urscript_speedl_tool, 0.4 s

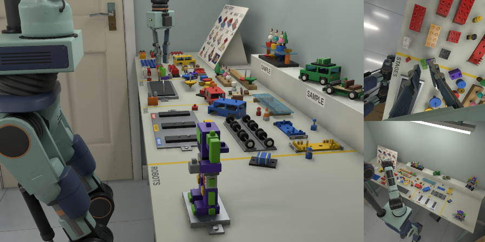R -83 263 1584, 0 100 1, 76 -1 65, 25. Base. Camera 349, 0 32 95, 100 1 0

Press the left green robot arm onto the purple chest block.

speedl(in_tool([0.001, 0.000, 0.056, 0.01, -0.01, -0.02]), a=5)
rq_move(210)
set_base([0.000, 0.000, 0.000])
